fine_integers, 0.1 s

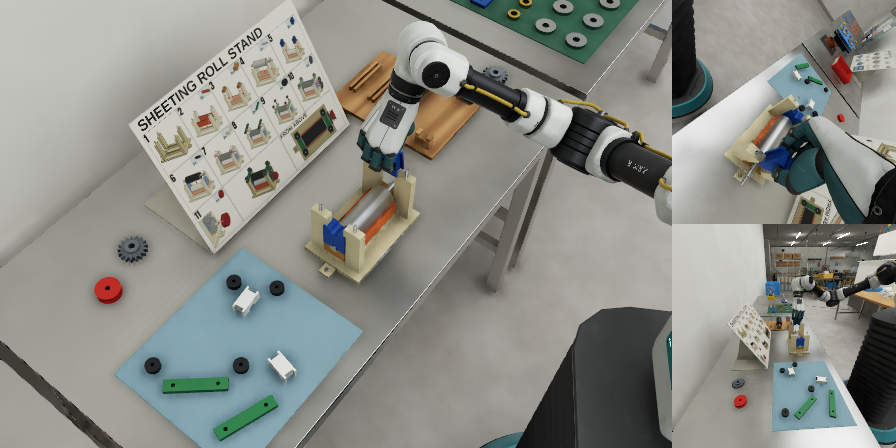R 463 -443 161, 2 -21 -98, 41 89 -19, 19, tips 15 29 124, 21 63 125, 4 63 125, -12 62 122, -27 59 109. Base. Camera 435 455 1233, 8 -57 -82, -99 -14 0
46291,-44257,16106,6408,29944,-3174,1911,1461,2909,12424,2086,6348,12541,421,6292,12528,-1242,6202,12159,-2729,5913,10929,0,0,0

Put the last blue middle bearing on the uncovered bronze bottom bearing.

46136,-44468,15756,6438,29829,-2463,432,1424,5406,11528,2028,4866,12051,388,5542,12253,-1178,5807,12070,-2706,5994,10930,-6,-4,-5
